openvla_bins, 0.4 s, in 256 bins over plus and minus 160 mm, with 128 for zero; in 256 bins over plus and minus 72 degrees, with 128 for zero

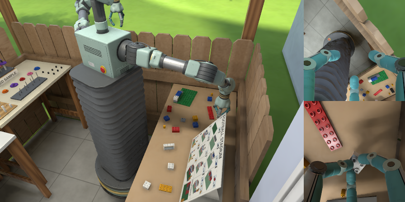R 437 90 1343, 5 77 64, 56 51 -66, 17, tips 0 -10 141, 20 5 145, -19 4 145. L -245 -574 1550, 4 77 64, 48 -58 66, 59, tips 0 38 147, 33 -19 147, -33 -19 147. Base. Camera 1014, -5 -77 -64

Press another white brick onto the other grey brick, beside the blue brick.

130 136 127 128 128 128 5 128 128 128 128 128 128 128 128 128 128 128 128 128 128 128 107 128 128 128 128 128 128 128 128 128 128 128 128
